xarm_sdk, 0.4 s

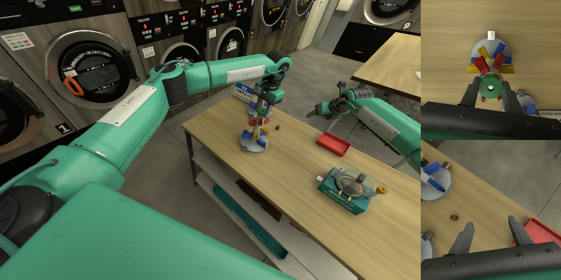R 883 -212 146, 50 21 -84, 38 -93 -1, 62. L 732 36 205, 0 -1 -100, 56 83 -1, 39. Base. Camera 131 30 651, 61 26 -75, 39 -92 0
right.set_servo_cartesian([883.4, -211.6, 146.3, -179.5, -33.1, 21.9])
right.set_gripper_position(479)
left.set_servo_cartesian([731.6, 35.6, 205.2, -179.6, 0.3, 145.8])
left.set_gripper_position(299)
base.move(0.0, 0.0, 0.0)

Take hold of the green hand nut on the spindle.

right.set_servo_cartesian([882.9, -211.8, 146.7, -179.5, -33.2, 21.9])
left.set_servo_cartesian([730.8, 35.1, 206.4, -179.6, 0.2, 145.8])
left.set_gripper_position(392)
